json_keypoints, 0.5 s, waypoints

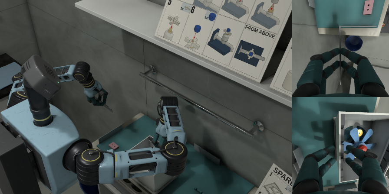R 483 -159 116, -15 1 -99, -99 -3 15, 25, tips 18 -21 131, 19 21 131, -19 21 131, -19 -21 131. L 448 234 180, 33 -1 -94, -94 1 -33, 0, tips 19 6 131, 19 -7 130, -19 -7 130, -19 7 130. Camera -334 -983 1264, 53 60 -60, 72 -69 -5
{"right": {"points": [500.4, -160.2, 234.6, 505.4, -158.8, 112.6, 460.5, -160.1, 119.2], "thumb": [18.4, -20.6, 130.7], "index": [18.6, 21.0, 130.9], "middle": [-18.6, 20.9, 131.1], "ring": [-18.6, -20.5, 131.0]}, "left": {"points": [407.7, 234.7, 293.4, 438.1, 234.1, 176.9, 457.0, 233.9, 183.5], "thumb": [18.5, 5.9, 130.6], "index": [18.6, -7.3, 130.1], "middle": [-18.6, -6.7, 130.3], "ring": [-18.6, 6.6, 130.2]}}

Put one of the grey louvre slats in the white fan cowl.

{"right": {"points": [470.2, -161.3, 267.7, 484.3, -155.2, 146.5, 439.1, -156.3, 149.7], "thumb": [18.4, -21.0, 131.4], "index": [18.6, 21.0, 130.8], "middle": [-18.6, 21.0, 131.0], "ring": [-18.6, -20.7, 131.2]}, "left": {"points": [407.5, 234.0, 293.6, 437.9, 233.4, 177.1, 456.8, 233.2, 183.8], "thumb": [18.5, -7.5, 124.2], "index": [18.6, 15.1, 116.7], "middle": [-18.6, 13.4, 119.2], "ring": [-18.6, -15.4, 117.2]}}
